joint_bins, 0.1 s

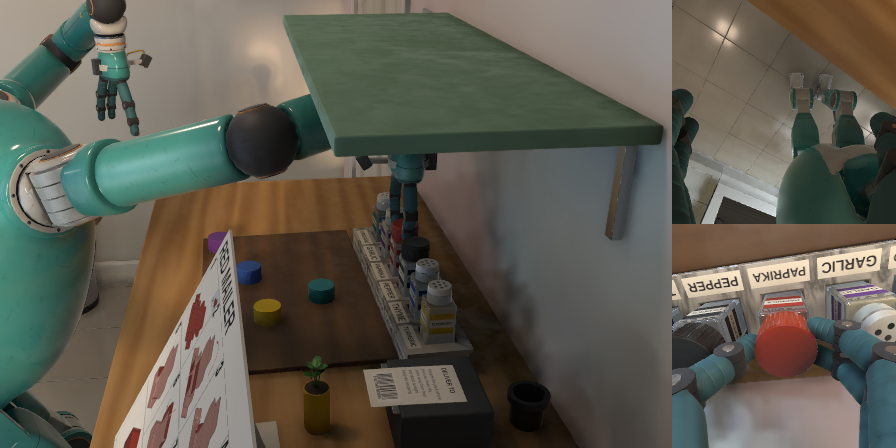R joints 126 89 -97 77 -72 93 137, 537 -454 120, -1 0 -100, 56 83 0, 33, tips 0 -26 145, 12 24 146, -12 25 146. L joints 107 74 -34 130 -55 114 1, 321 196 195, 0 1 -100, 0 -100 -1, 126, tips 0 75 145, 12 -74 147, -12 -74 147. Torso joints 404. Base. Camera -244 -1289 617, 56 73 -40, 79 -61 0

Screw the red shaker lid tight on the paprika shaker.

128 129 128 128 128 128 135 37 128 128 128 128 128 128 128 128 128 128 128 128 128 128 128 128 255 128 128 128 128 128 128 128 128 128 128 128 128 128
